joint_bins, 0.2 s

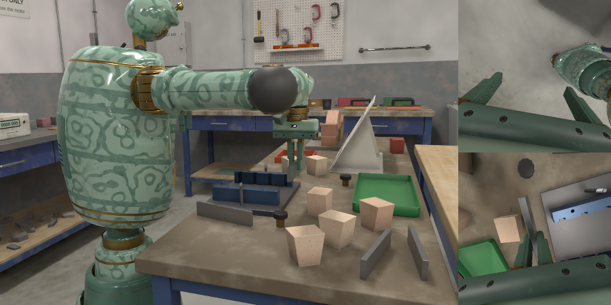R joints 101 69 -91 123 126 -110 47, 414 -308 128, 0 -1 -100, -68 74 0, 10. L joints 23 96 -9 134 132 -107 45, 336 377 160, 0 -1 -100, -53 -85 0, 110. Torso joints 277. Base. Camera -157 -1169 368, 40 90 -19, 91 -41 -3

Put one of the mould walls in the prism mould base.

129 102 126 130 127 131 151 0 129 129 127 128 128 129 128 255 128 128 128 128
